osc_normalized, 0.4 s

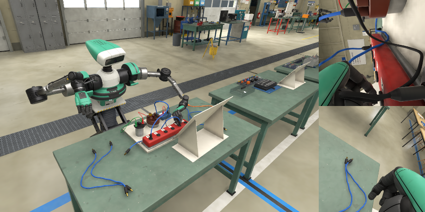R 462 -325 321, 1 1 -100, 99 -14 1, 16, tips 15 25 124, 16 68 125, 6 44 74, -10 40 66, -21 39 60. L 579 285 93, 77 -34 -54, 27 94 -21, 0, tips 1 -43 120, 15 -64 128, 7 -45 63, -10 -43 56, -22 -42 51. Base. Camera 1429 -644 917, -67 57 -48, 63 77 4

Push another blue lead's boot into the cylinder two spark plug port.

[0.000, 0.000, 0.000, 0.000, 0.000, 0.000, 0.69, 0.000, 0.000, 0.000, 0.000, 0.000, 0.000, 0.000, 0.000, 0.000, 0.000, 0.000, 0.000, 0.000, 0.000, 0.000, 0.003, 0.005, -0.016, 0.003, 0.006, -0.138, 1.00, 0.000, 0.000, 0.000, 0.000, 0.000, 0.000, 0.000, 0.000, 0.000, 0.000, 0.000, 0.000, 0.000, 0.000, 0.000, 0.000, 0.000, 0.000]
